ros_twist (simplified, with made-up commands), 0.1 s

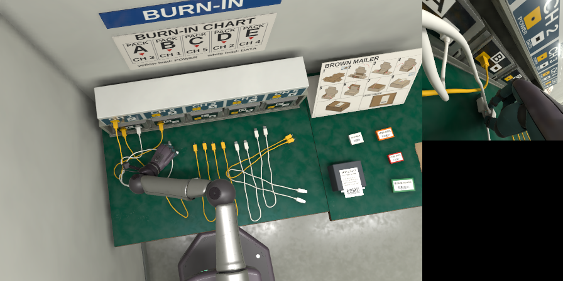R 635 157 26, 14 -38 -91, 80 -49 33, 2, tips 14 35 124, 19 60 127, 7 44 66, -9 40 59, -21 40 54. Base. Camera 363 34 1581, 18 -4 -98, -17 -99 0

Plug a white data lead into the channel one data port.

twist: {linear: {x: -0.006, y: 0.007, z: 0.119}, angular: {x: -0.04, y: 0.10, z: 0.44}}
gripper: {position: 0.000}
thumb: {thumb_x: -0.003, thumb_y: -0.017, thumb_z: 0.001}
index: {index_x: -0.007, index_y: 0.018, index_z: 0.005}
middle: {middle_x: 0.000, middle_y: 0.005, middle_z: -0.012}
ring: {ring_x: 0.000, ring_y: 0.009, ring_z: -0.003}
little: {little_x: -0.003, little_y: 0.007, little_z: -0.013}
cmd_vel: {linear: {x: 0.000, y: 0.000}, angular: {z: 0.00}}
